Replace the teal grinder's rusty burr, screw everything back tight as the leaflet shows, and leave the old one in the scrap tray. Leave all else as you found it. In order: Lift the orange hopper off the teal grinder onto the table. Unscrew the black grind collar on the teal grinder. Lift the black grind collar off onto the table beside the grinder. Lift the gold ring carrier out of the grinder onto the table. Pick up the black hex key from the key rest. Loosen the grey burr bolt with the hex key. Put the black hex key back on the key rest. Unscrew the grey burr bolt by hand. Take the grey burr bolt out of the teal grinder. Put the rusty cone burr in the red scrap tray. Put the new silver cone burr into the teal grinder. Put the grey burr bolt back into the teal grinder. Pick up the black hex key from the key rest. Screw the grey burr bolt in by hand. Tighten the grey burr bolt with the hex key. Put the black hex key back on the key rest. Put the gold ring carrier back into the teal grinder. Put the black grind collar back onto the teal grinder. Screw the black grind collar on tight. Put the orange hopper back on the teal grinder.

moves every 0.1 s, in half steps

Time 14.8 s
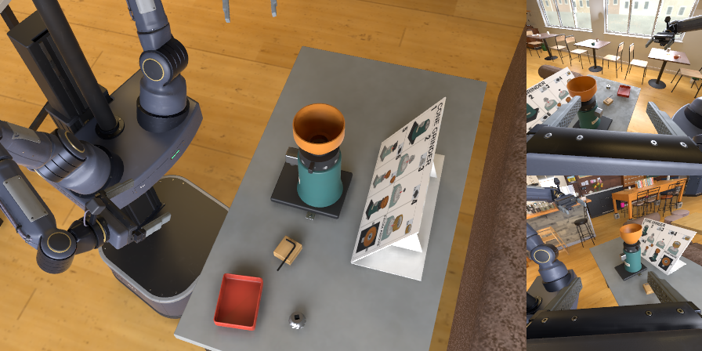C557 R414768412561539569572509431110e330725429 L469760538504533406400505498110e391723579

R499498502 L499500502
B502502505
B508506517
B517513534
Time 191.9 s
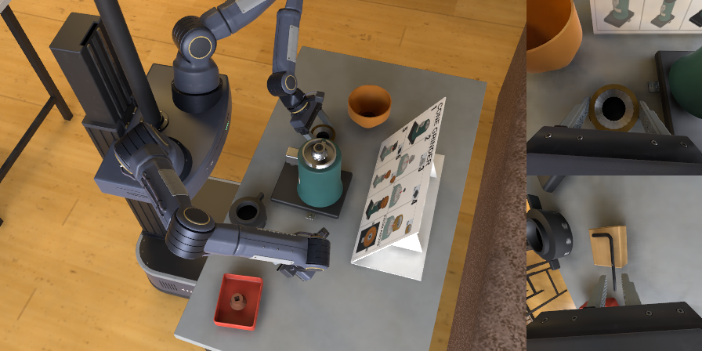C557 R478870415459587528571549450024e433781397 L515870521551582475457500410078e495784603

R515456489 L497458500e489468507
R516444493498502499540 L497446500
R513440500498504496540 L497442500
R496450520494506492540 L498428496498502499500
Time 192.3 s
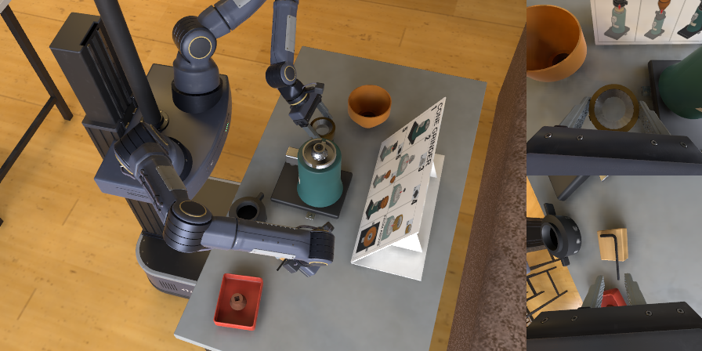C557 R481859414462588527571547448041e433776398 L514859521551582475457499410078e493776604

R473468545487512487540 L498412490498506499500
R457482571483518483540 L497394482501510498500e457412498
R449488580481522482532 L494388476501514498500
R445492584480522481500 L496388473500514500500
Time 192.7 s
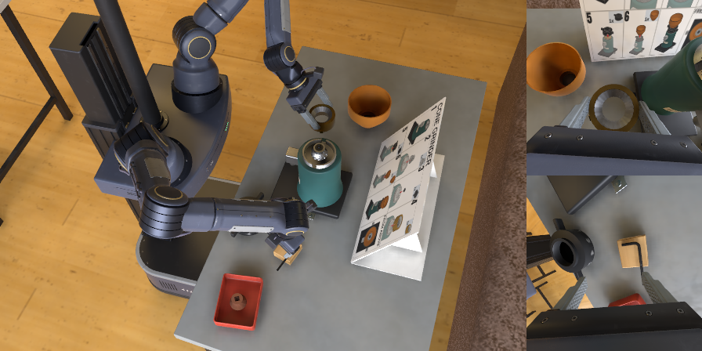C557 R473856428475595520568532434095e423762399 L514838517549582471450500413078e484758604

R444492583480522481500 L498388475498514499500e446434502
R444492583480520481500 L496394468498514499500
R444492583481520479500 L494404461498514499500
R449492577484520482500 L494420445498514499500
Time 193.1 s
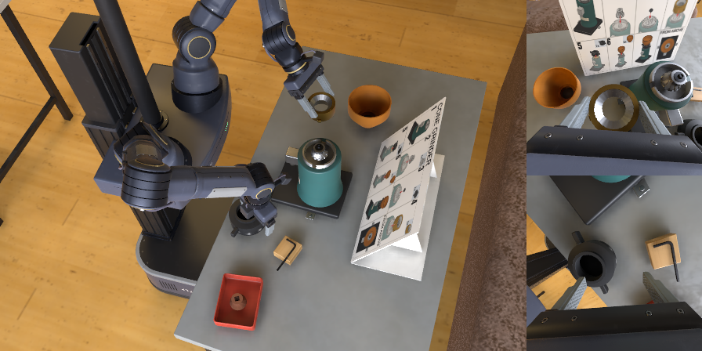C557 R462855445492599508561511421095e417747408 L513818509546582466442499419078e475747603

R454492568484518484500 L492436431500514500500
R466494550489514488500 L491454417500514500500
R476494535494510492500 L488468402500514500500e555516428
R485496518495506496500 L486482395498514499500
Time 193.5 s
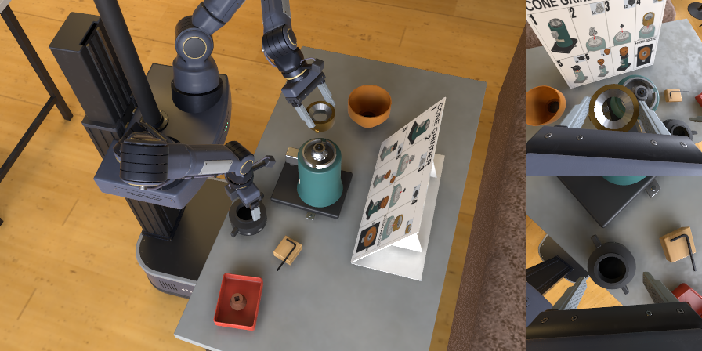C557 R456854454499600501554501416095e417739416 L511810491542582462434500425078e481747593

L486492395498514499500
L489504413498510499500
L492520447498506499500
L496528476498504499500
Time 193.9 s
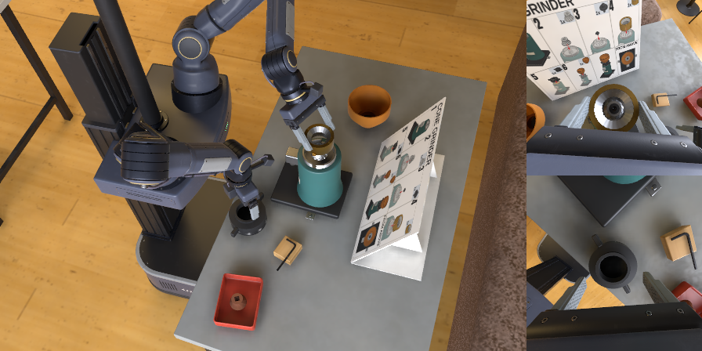C557 R455854455500600500553500415095e418738417 L509812476540582459429500430078e489751577

L497528495
L499518502
L497506503
hold
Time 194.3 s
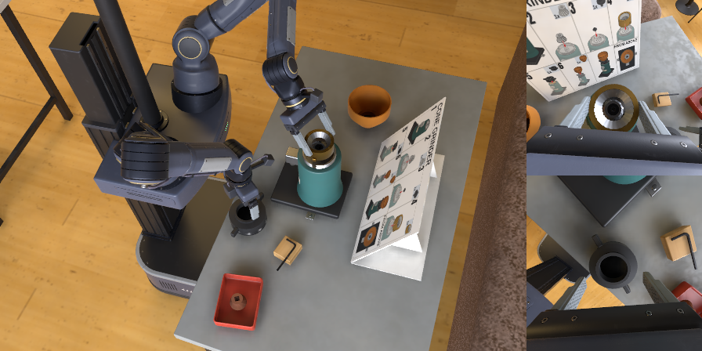C557 R455854455500600500553500415095e418738417 L509816475540582459428500430078e491752576

hold
R499500502
L499498502
L499502502
L499504502
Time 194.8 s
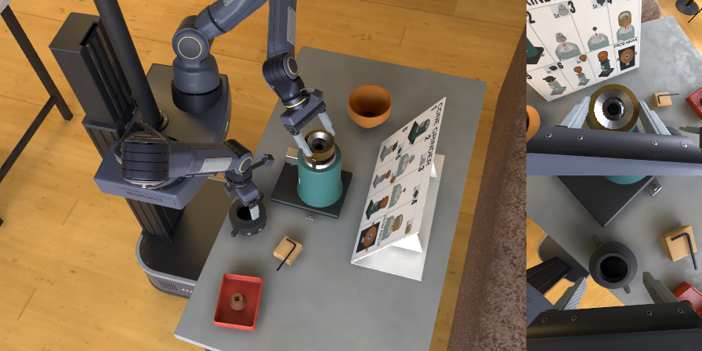C557 R455854455500600500553500415095e418738416 L509817475540582459428499430078e491752576

L499504502
L499504502
L497506503
L497506503e506510499
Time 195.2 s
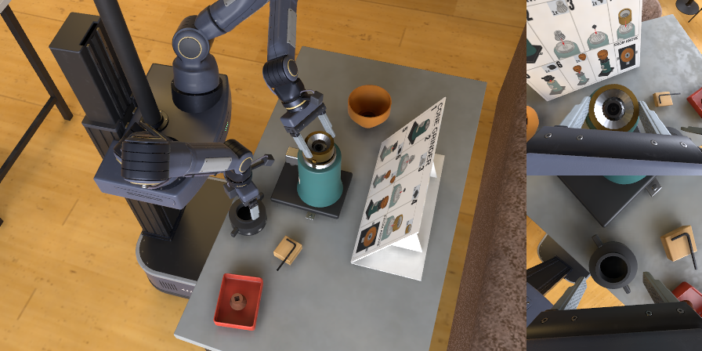C557 R455854455500600500553500415095e418738416 L509818475540582459428499430078e491753576

L499506502
L499506502
L499506502
L496506502
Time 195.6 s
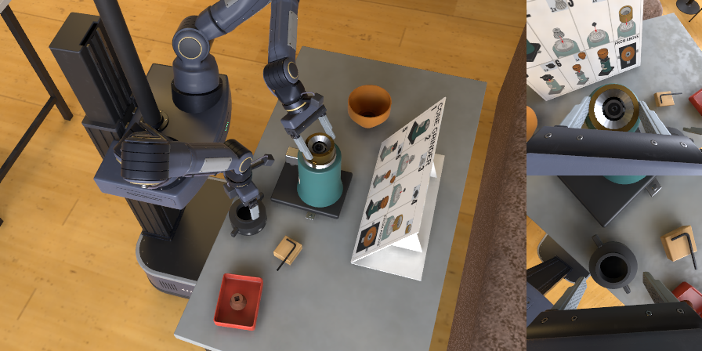C557 R455854455500600500553500415095e418738417 L510820475540582459429500430078e492755575

L496506502
L496506502
L499506502
L499506502
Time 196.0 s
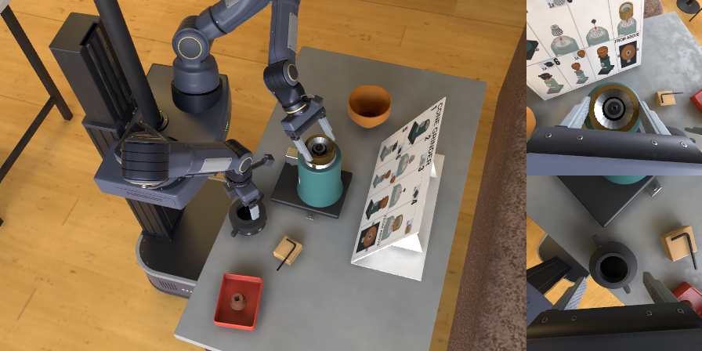C557 R455854455500600500553500415095e418738417 L510823475540582459429499430078e493755575

L499506502
hold
L499500502
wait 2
R497512503
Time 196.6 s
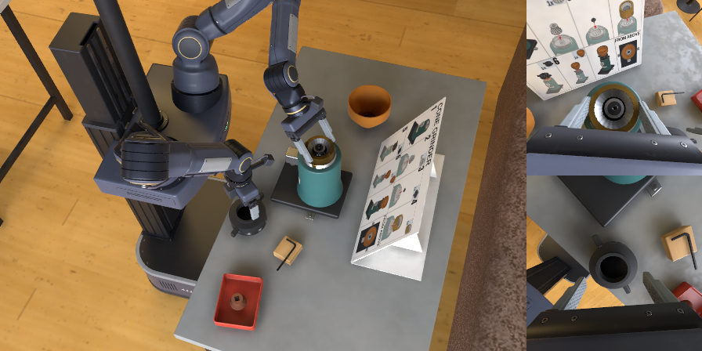C557 R455854455500600500553500415095e418738416 L510823475540582459428500430078e493756575

R497526503 L499500502501500498522
R496538505
R497540503
R497538503501498498500
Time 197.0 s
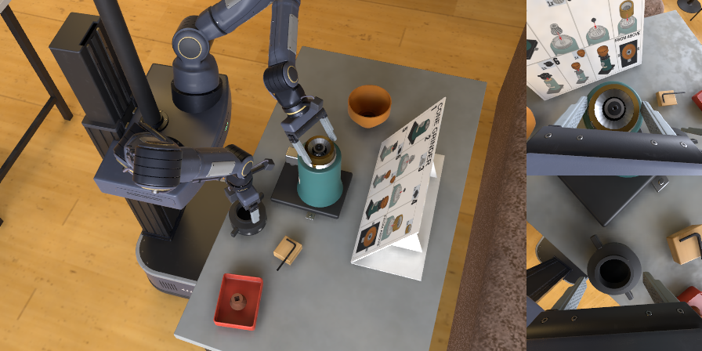C557 R455861455499600500553500415095e424742415 L510824475540582459429500430097e493756575

R499532502 L497500500
R499522502e520522491
R499514502e514516493
Re505508497
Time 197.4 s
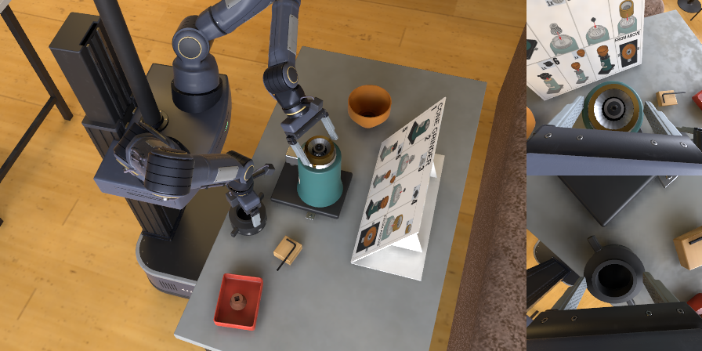C557 R455866455500600501554501416095e429747413 L510824475540582459428500430100e493756574

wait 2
R497498500500500500460
R497498500500500500460
R499498502500500500460
hold
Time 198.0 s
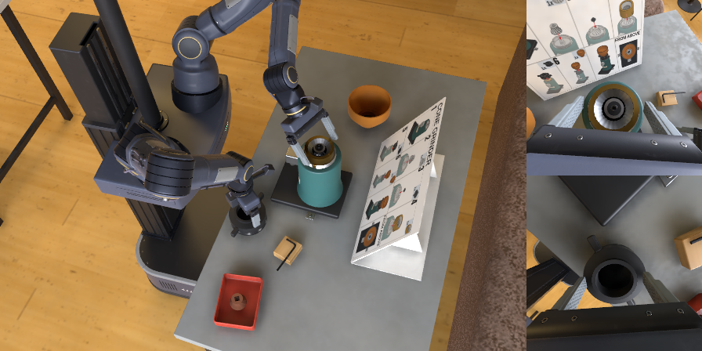C557 R455866455500600501554501416094e429747413 L510824475540582459428500430100e493756574

R500500500
R500500500498500499460
R499500502498500499490
R499500502500500500490
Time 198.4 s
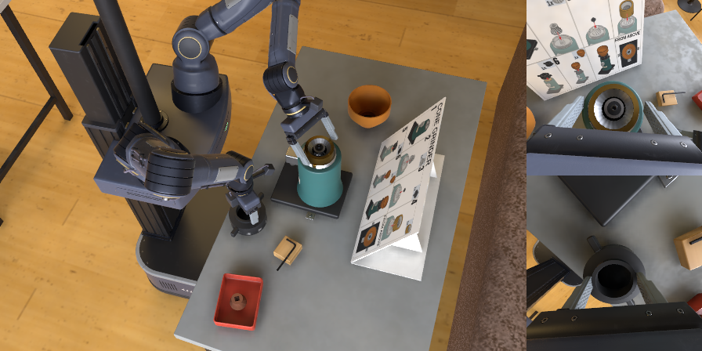C557 R455866455500600500554500416073e429747413 L510824475540582459428500430100e493756574

R499496502500500500490 L497494503
R499486502 L495486506
R499474502 L488470511
R497460500 L483456517
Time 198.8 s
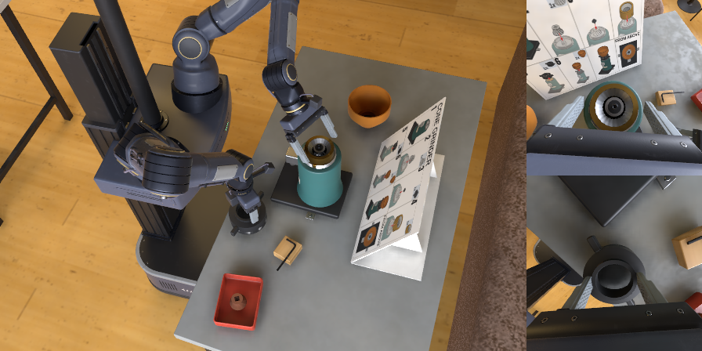C557 R455864455500600500554500416073e427745414 L509821476540582459429500430100e492754576

R497448500 L481444523
R499438502 L482442531498498499500e473474535
R512428502500498500500 L494456545498494499460
R529416506500494500500 L512486560498488499460
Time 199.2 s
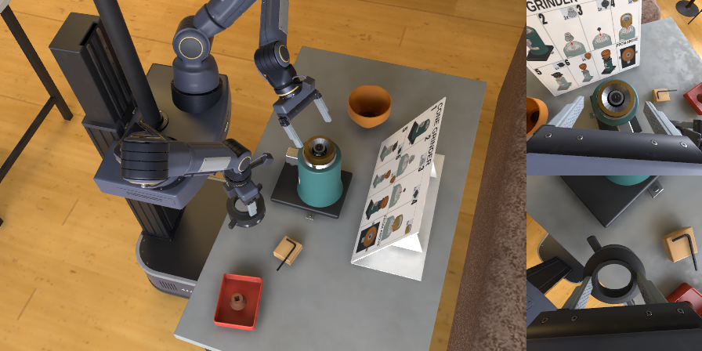C557 R455852455500600500555500416073e416737417 L506811482542581459430500429100e486748583

R543404507500492500500 L532512577498484496460
R549400510500490500500 L545532587497482495500
R550400508500490500500 L551540595497480495460e473504561
R552400507500490500500 L553544596497478495460e477510559
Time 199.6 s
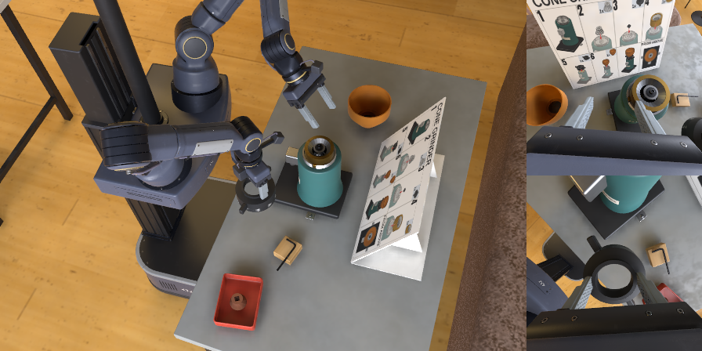C557 R465832457500600500560500420073e409731422 L515816499549579463439501421062e480747595

R552406510500490500500 L551542592497478495470e478510552
R555410512500490500500 L551544592498478493500e479512547
R558418517500490500500 L550544594498478493500e480514546
R565430525500490500500 L550544596498478493500e483518546
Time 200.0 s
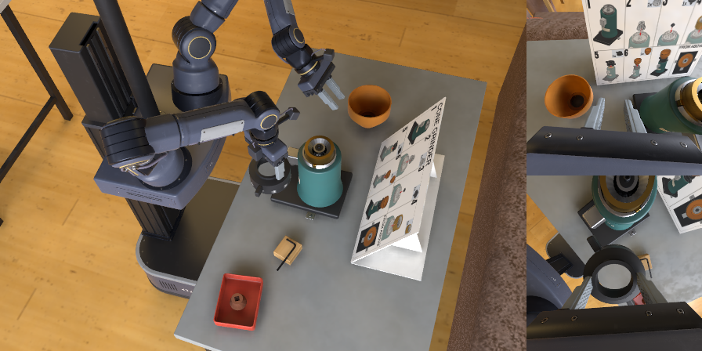C557 R477813459500600501565501424073e411731423 L526825518557576470452501412032e475749606

R573448535498488499500 L550542594497480495500e485522542
R579464543498488499500 L550544594497480495500e488528542
R584476549500490500500 L550542594497478495500e491534542
R589484556500490500500 L551542595498478493500e492538540
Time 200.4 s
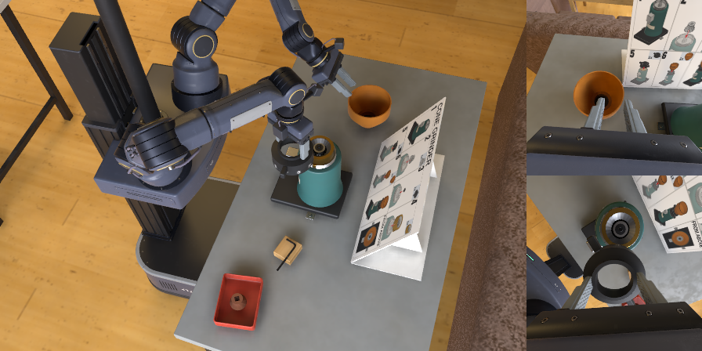C557 R491805466500600500571500429073e428737425 L535833535563574476464500407032e473755615

R584496552498490499500 L548540589499480494500e494540539
R568508544498492499500 L541534579498482496500
R544518529 L531528563498486496500
R518524513501498498500 L519518539498490496500
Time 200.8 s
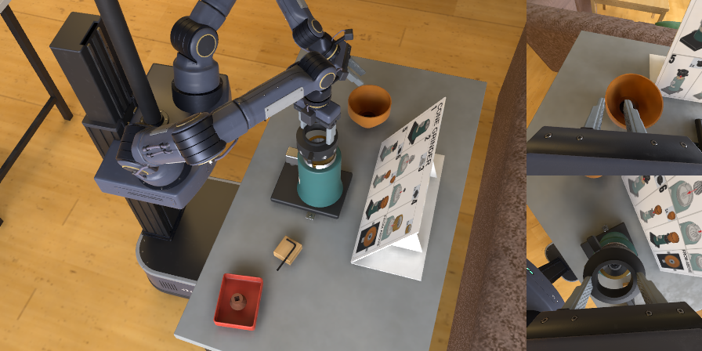C557 R508806477499600500575500434073e444744431 L546842554569571484478500402032e471762622

R502520501 L509508520
L502500507
R497500497
hold
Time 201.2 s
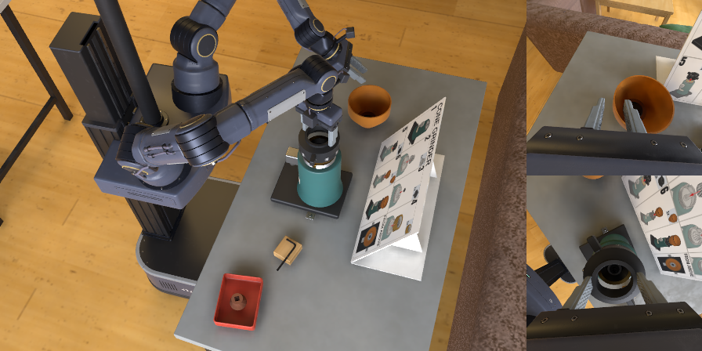C557 R508809477500600500575500434073e445745431 L547843556570570486480500402032e471763623

hold
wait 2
R497498497 L495498496
hold
L497496497
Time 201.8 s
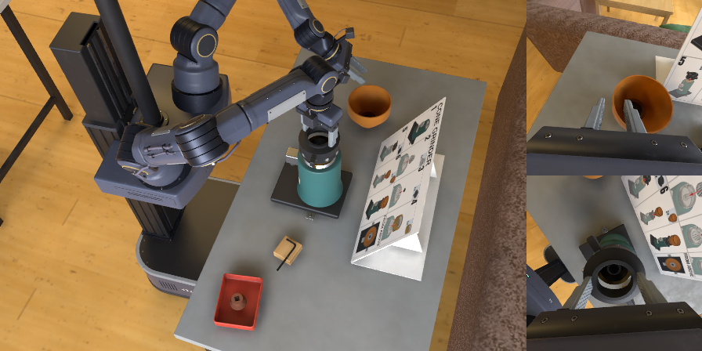C557 R508809476500600500575500434073e445745431 L547843556570570486480500402032e471763623

R496498499
hold
hold
R497500497
R497502497
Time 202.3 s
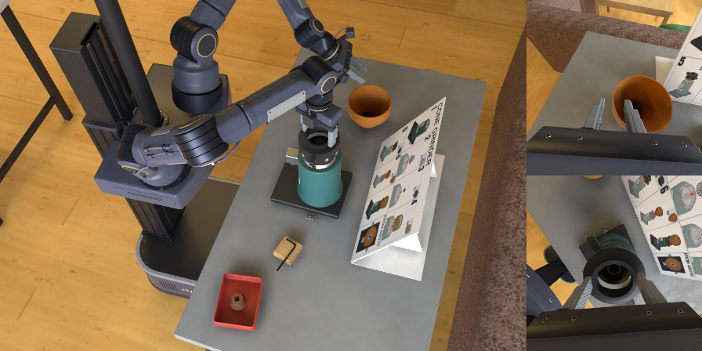C557 R508809476500600500575500434073e445744431 L547843556570570486480500402032e471763623

R497506497
R496508499
R497508500
R498508499
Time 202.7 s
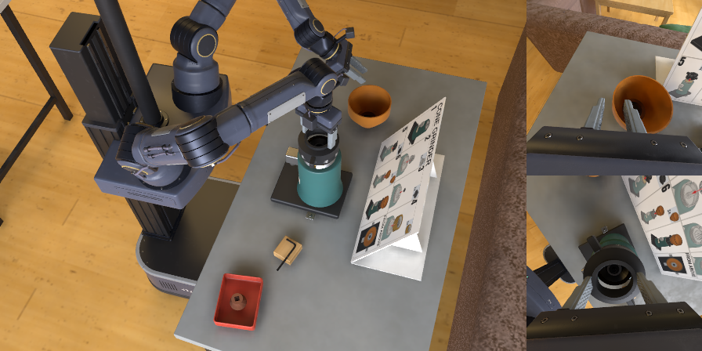C557 R508811476500600500575500434073e445745431 L547843556570570486480500402032e471763623

R498510499
R497510497
R497508500
R497508500
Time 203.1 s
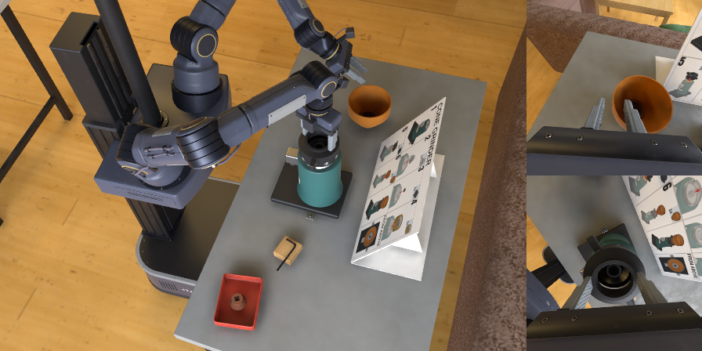C557 R508813476500600500575500434073e445746430 L547843556570570486480500402032e471763623

R497510500
R497510497
R498508499
R498508499
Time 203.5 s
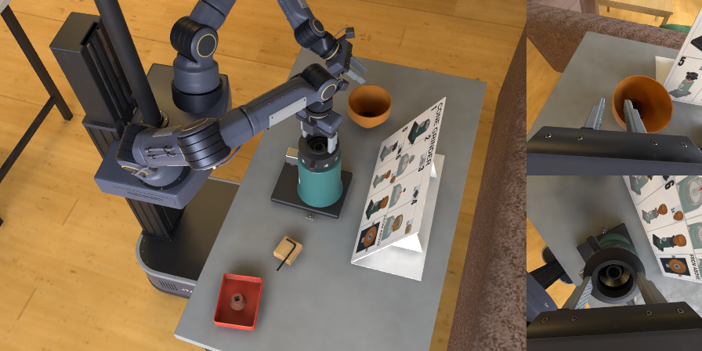C557 R508815476500600500575500434073e446746430 L547843556570570486480500402032e471763623

R497510500
R497510497
hold
hold
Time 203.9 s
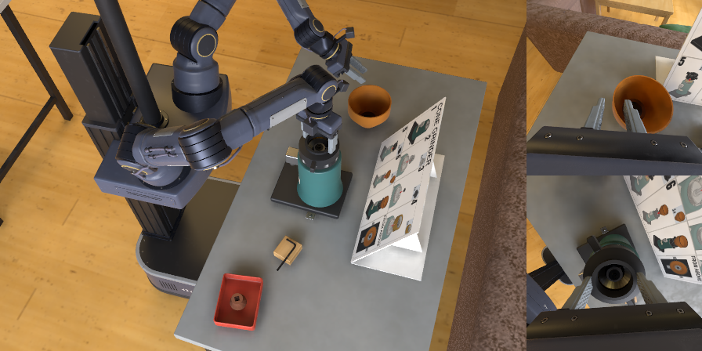C557 R508816477500600500575500434073e446747430 L547843556570570486480500402032e471763623

R495504496498544499500
R495504496498586499500
R495504496498608499500
R495504496497608500500
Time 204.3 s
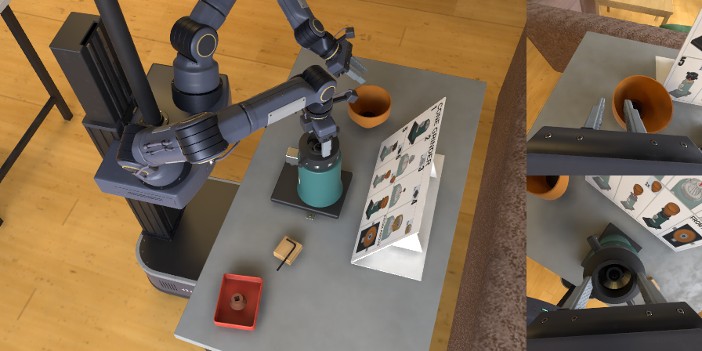C557 R508816477500600500528500404073e445744432 L547843556570570486480500402032e471763623

R495504496499608502500
R495504496499610502500
R495504496499610502500
R495504496499610502500
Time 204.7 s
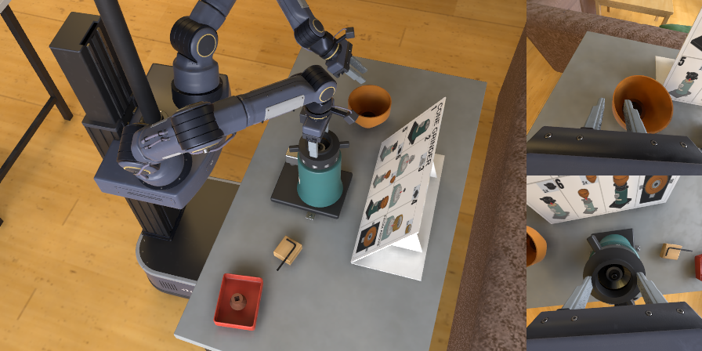C557 R508816477500600500453500412073e443740436 L547843556570570486480500402032e471763623

R495504496499608502500
R497504497499608502500
R497504497499608502500
R497504497499610502500
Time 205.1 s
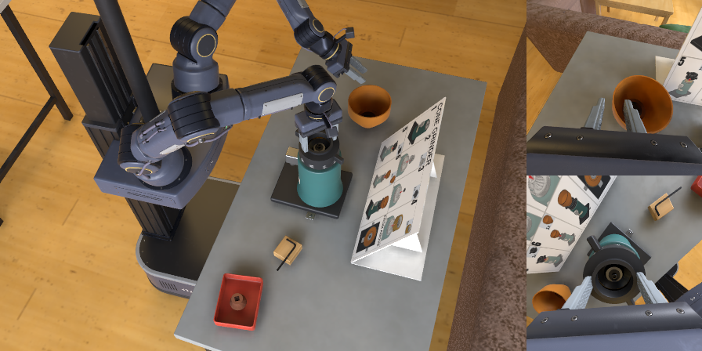C557 R508816476500600500405500469073e441736441 L547843556570570486480500402032e471763623

R497502497499608502500
R497502497499608502500
R497500497502610501500
R497500497502602501500
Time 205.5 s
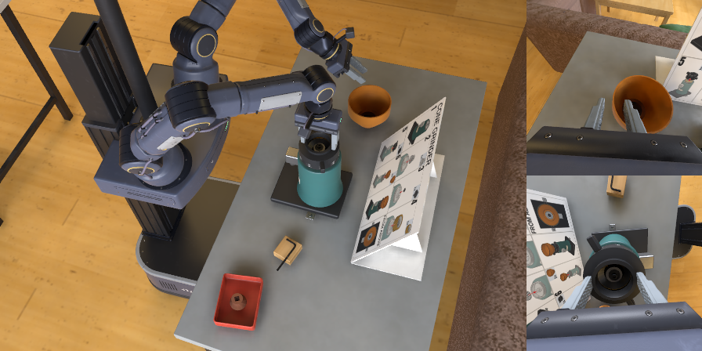C557 R508816476500600500410500544073e440734445 L547843556570570486480500402032e471763623

R497500497502566501500
R497500497499526502500
hold
hold
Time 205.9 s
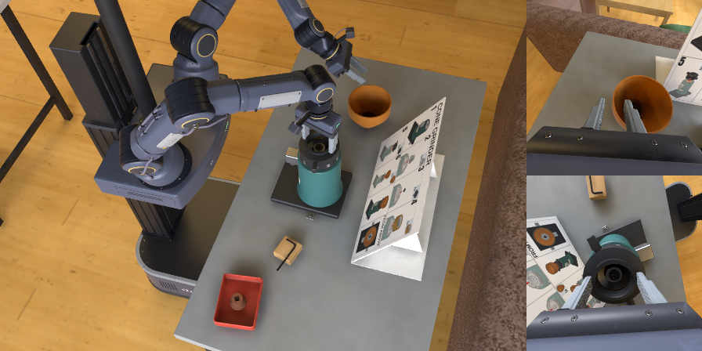C557 R508817476500600500420500560073e439733447 L547843556570570486480500402032e471763623

R497500497502500501515
hold
hold
hold
hold
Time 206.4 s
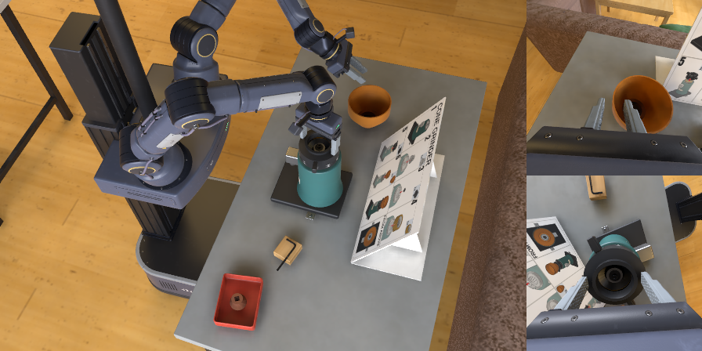C557 R508817476500600500420500560088e440733447 L547843556570570486480500402032e471763623

R497498500500500500500
R497498500500494500500
R497498500500456500500
R498498499500416500500
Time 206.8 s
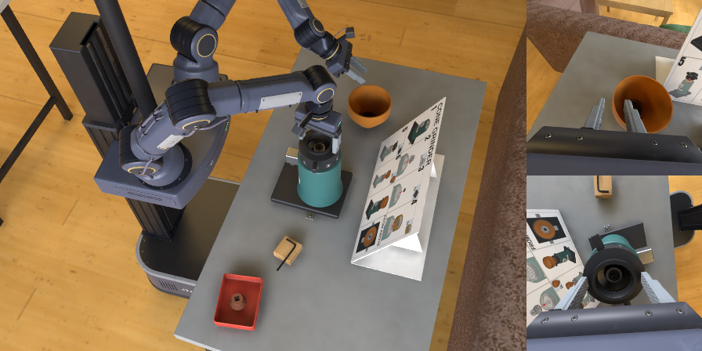C557 R508817476500600500414500551088e440733447 L547843556570570486480500402032e471763623

R498498499500394500500
R498496499500392500500
R496498499500388500500
R497498497500388500500
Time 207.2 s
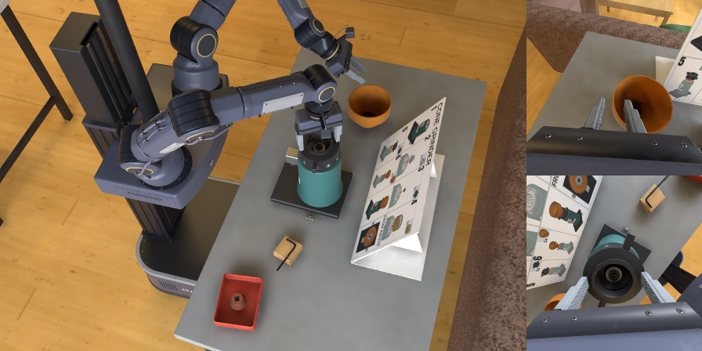C557 R508816476499600500405499468088e441736442 L547843556570570486480500402032e471763623

R497500497500390500500
R498498499500388500500
R497498500501390498500
R497498500501390498500
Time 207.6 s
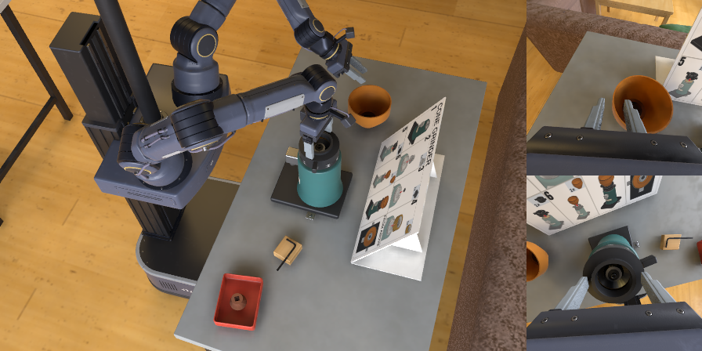C557 R508816476500600500456500410088e443739437 L547843556570570486480500402032e471763623

R496500499500390500500
R498500499500392500500
R498500499500390500500
R498498499500390500500
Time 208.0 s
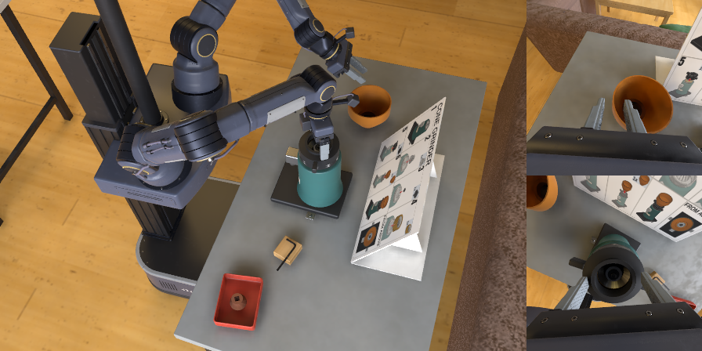C557 R508816476500600500523500403088e444743433 L547843556570570486480500402032e471763623

R497500500500390500500
R498498499500390500500
R496500499500390500500
R498498499500390500500
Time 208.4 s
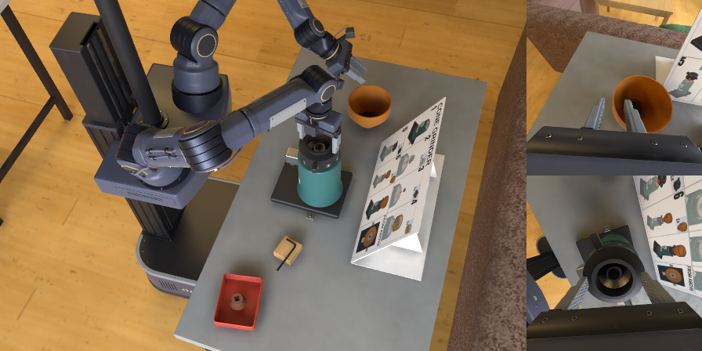C557 R508816476501600500589499455088e446747429 L547843556570570486480500402032e471763623

R498500499500388500500
R497500500500390500500
R496500499500390500500
R497498500500392500500
